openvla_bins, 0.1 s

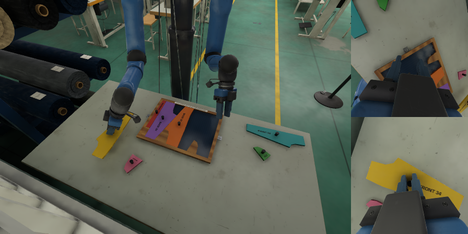R -305 63 746, -48 63 61, -15 -75 64, 15. L 220 -9 735, 1 94 34, -84 19 -51, 42. Base. Camera 684, -1 -65 -76

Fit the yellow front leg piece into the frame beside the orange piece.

135 128 129 128 119 117 0 128 128 128 128 128 128 113 128 128 128
